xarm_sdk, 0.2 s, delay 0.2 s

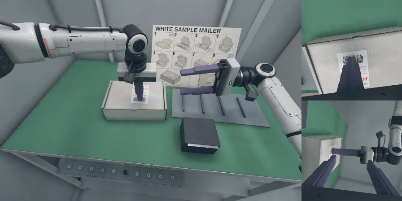R 524 -119 1051, 0 99 -15, 0 15 99, 80. L 549 45 951, 11 0 -99, 2 100 0, 0. Base. Head 0 48. Camera 148 0 1373, 67 0 -74, 0 -100 0
right.set_servo_cartesian([523.9, -119.1, 1051.0, 98.4, 0.1, 179.9])
right.set_gripper_position(534)
left.set_servo_cartesian([548.9, 44.6, 951.3, -179.8, 6.4, 178.9])
left.set_gripper_position(0)
base.move(0.0, 0.0, 0.0)
head.move(0.0, 47.9)

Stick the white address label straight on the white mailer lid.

right.set_servo_cartesian([524.3, -118.9, 1050.6, 98.4, 0.1, 179.9])
left.set_servo_cartesian([548.9, 44.1, 961.7, -179.8, 6.2, 178.9])
base.move(0.0, -0.1, 0.0)
